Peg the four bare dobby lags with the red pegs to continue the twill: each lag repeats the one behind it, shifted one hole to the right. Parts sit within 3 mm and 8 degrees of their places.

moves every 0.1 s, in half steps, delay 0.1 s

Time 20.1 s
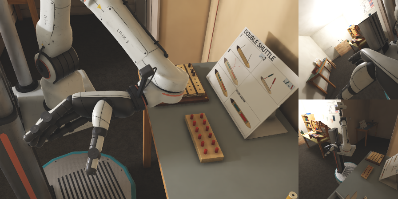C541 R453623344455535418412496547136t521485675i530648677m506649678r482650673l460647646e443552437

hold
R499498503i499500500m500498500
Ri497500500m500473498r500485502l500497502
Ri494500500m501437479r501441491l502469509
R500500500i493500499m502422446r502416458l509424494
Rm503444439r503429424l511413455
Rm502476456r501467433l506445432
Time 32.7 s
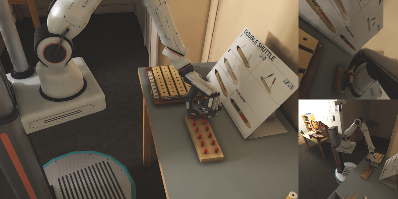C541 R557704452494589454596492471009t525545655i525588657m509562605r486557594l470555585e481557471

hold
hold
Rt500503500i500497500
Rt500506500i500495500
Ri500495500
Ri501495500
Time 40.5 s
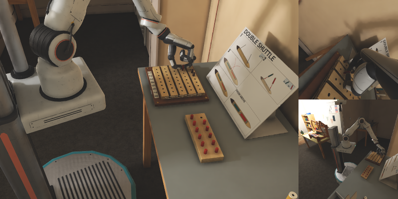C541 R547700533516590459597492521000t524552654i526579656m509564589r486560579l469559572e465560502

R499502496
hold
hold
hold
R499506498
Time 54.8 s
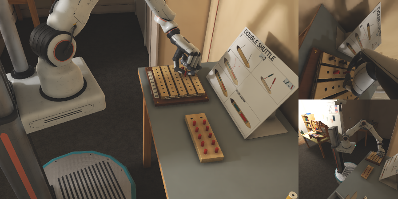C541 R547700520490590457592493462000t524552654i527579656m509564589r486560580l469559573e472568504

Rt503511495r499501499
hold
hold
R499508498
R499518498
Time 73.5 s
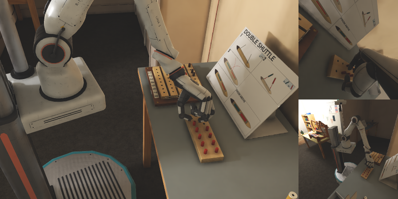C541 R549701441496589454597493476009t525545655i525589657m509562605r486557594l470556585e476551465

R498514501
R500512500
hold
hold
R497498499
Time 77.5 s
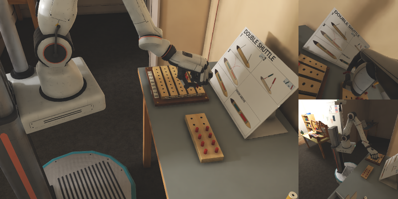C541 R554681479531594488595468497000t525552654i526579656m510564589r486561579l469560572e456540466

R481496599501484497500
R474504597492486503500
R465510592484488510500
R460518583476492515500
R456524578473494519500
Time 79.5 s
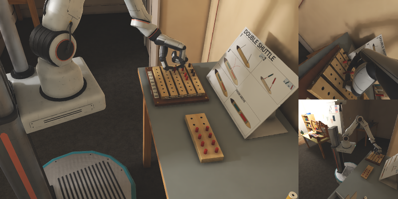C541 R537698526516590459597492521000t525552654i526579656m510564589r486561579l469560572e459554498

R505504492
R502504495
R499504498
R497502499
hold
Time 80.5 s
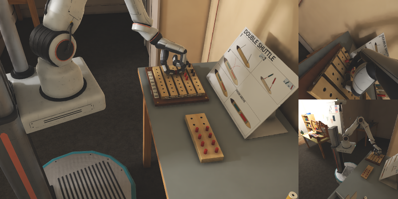C541 R538702525516590459597492521000t524552654i526579656m510564589r486561579l469560572e462557500

hold
Rt501508497i502492496
Rt500503499i500497499
Rt500499500i500501500
Rt500499500
Rt501498500i500502500
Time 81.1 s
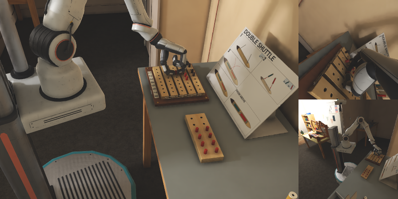C541 R538702525516590459597492521001t524550654i526580657m510564589r486561579l469560572e462557500

Rt501498500i500502500
Rt501494501i499507500m500499503r500499502l500499502
Rt500493501i498509500m500499508l500500504
Rt500492501i499507500m500499508r500497509l500498505
Rt500493501i500502500m499500509r500498506l501497508
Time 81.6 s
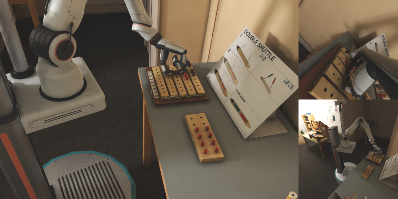C541 R538702525516590459597492521009t524546654i525588656m510563594r486560581l468559575e462557500

Rt500494501m499500508r500496506l501498505
Rt500496502m499499507r500498505l501500504
Rm500499505l501500502
Rt501498502r500500503l501500502
Rr500501502
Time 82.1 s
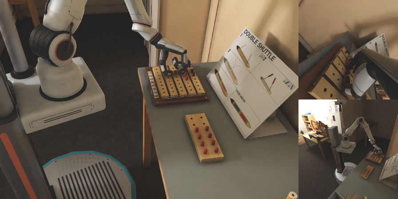C541 R538702525516590459597492521013t524541654i525589656m509562605r486556592l470557583e462556500

R499498496t501499502r500501502l500499502
R499490496r500501502
R499480496
R499468498t500503500
R502458493504502499500t500505499l501500500
R514448474511504494500
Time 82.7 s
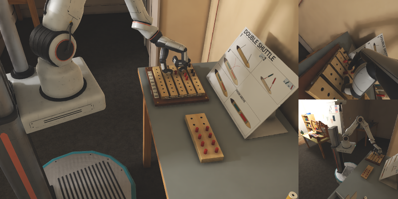C541 R538697525517590459597492521012t525542656i525589656m509562605r486557594l469556585e459553496

R528440449517504489500
R540436430524504485500
R548440421530506483500
R548448416531506480500
R547454414529506481500
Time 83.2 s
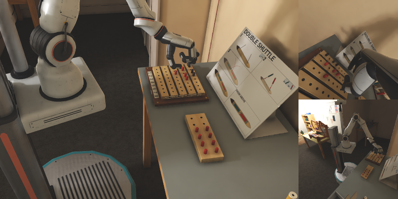C541 R548682511526594478596476514009t525545655i525589656m509562605r486557594l470556585e455542477

R544458411527508481500
R543462408526510484500
R537470403519512489500
R529480400511514494500
R520492397501518502500
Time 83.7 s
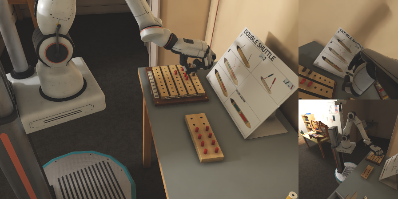C541 R560672487537593496593463499009t525545655i525589656m509562605r486557594l470556585e453538463

R511504398493520509500
R505514402484520514500
R497522410479520518500
R492528420476520522500
R488532426474520522500
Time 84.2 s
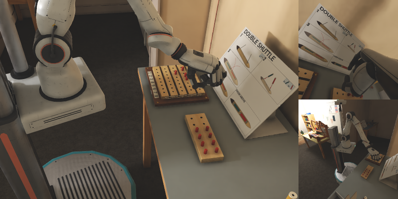C541 R562676460524595482595473486009t525545655i525589656m509562605r486557594l470556585e456539459

R486534428474518522500
R485538431475516524500
R488546432475516524500
R489552442478514521500
R490550461484510514500
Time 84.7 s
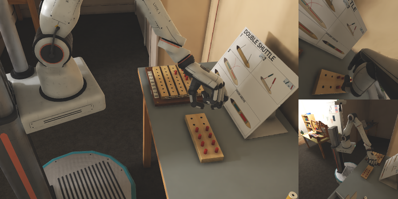C541 R558686439500592460596489475009t525545655i525589656m509562605r486557594l470556585e468545460

R493542481
R497522497496502501500
hold
hold
hold
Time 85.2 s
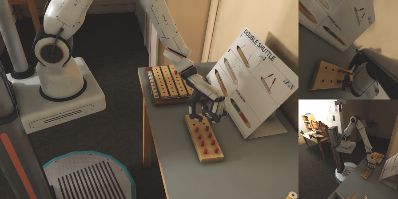C541 R557693435494589455595492471009t525545655i525589656m509562605r486557594l470556585e474549461

hold
hold
hold
R497500499
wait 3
R506512498
R514526497
R515534494
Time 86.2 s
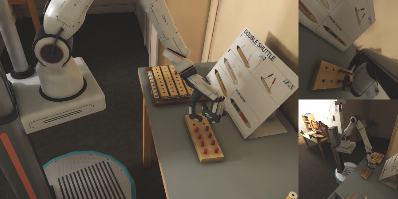C541 R558696435494589455596492471009t525545655i525589656m509562605r486557594l470556585e477551461

R513532495
R506526498
R502516499
R498512501
R498510501
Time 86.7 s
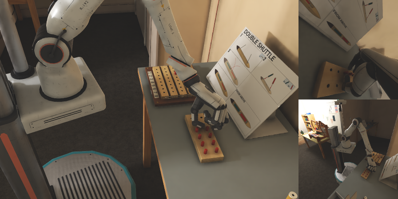C541 R560703434494589455596492471009t525545655i525589656m509562605r486557594l470556585e482556461

R498506501
hold
R497498499
Ri500497500
Rt500503499i500495500
hold
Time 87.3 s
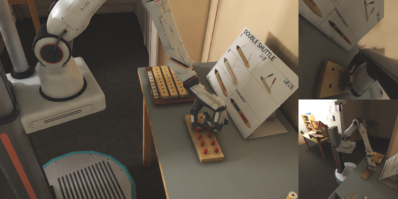C541 R560704434494589455596492472007t525546655i525587657m509562605r486557594l470556585e483556461

Rt500504500i501495500
Ri501495500
Rt500503500i501495500
Rt499503500i500495500
Rt500499500i500498500
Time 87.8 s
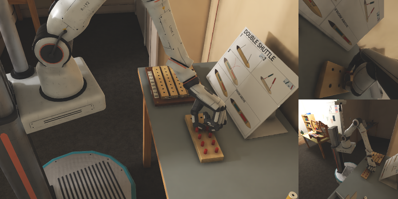C541 R560704434494589455596492472000t524550655i526580657m509562605r486557594l470556585e483556461

Rt500503498i500496498m500500499r500500499l500500499
Rt501508496i501492495m500500496r500500496l500500496
Rt502512494i502489493m500500495l501500496
Ri502490494m500500495r500500496l501501496
Rt501511495i502489495m500500495r500500496l501501496
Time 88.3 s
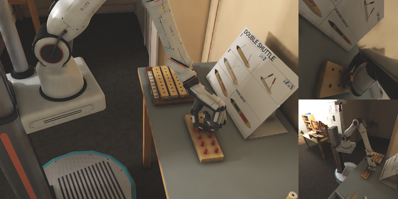C541 R560704434494589455596492472000t525551653i526579656m509562600r486557590l470556580e483556461

R498490501t501511496m500500496r500500496
R498478501m500500496r500501496l500501497
R498464501m500500496r500501496l500501497
R500454500
R500452500m500500496r499501496l500501497
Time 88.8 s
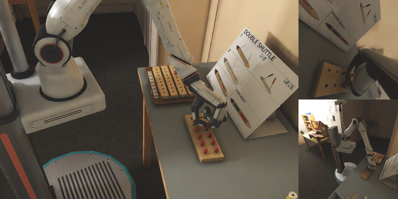C541 R560698434494589455596492472000t524551654i526578656m509562594r486558583l470558575e478552461

R497458499
R497474499m500501497r499502498l500501498
hold
Rm500502498r500502499l500501499
hold
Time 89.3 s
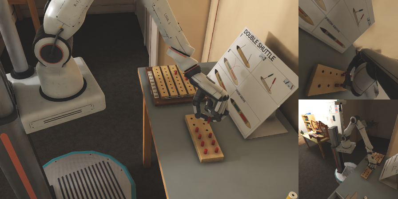C541 R560692434494589455596492472000t524551654i526578656m509563590r486560580l469559573e474549460

R498496501r500502499
R493492511504500494500
R487486524511498490500
R482478539515498484500
R477474549518498480500
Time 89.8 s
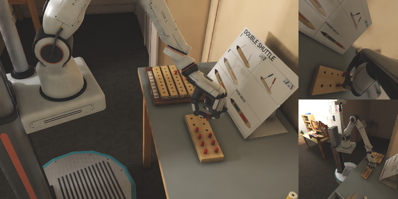C541 R558689441503593463595486472000t524551654i526578656m509564589r486561580l469560572e469546460

R473472559521498477500
R471472566525498476500
R469472573525498476500
R466472581524498478500
R467476589521500482500
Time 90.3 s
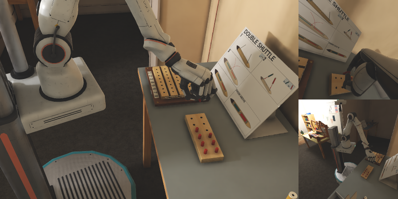C541 R551681462524596484591472469000t524551654i526578656m509564589r486561580l469560572e456540463

R466482593516500486500
R469490595511502494500
R471494596503502501500
R475504594493504511500
R479514593486506520500
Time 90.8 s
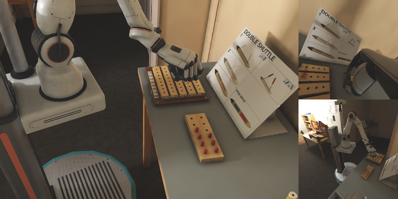C541 R543680485527595486589470466000t524551654i526578656m509564589r486561580l469560572e451539472

R482520585482506526500
R485522574479506529500
R486526567477506530500
R486530567479506529500
R486538565481506528500
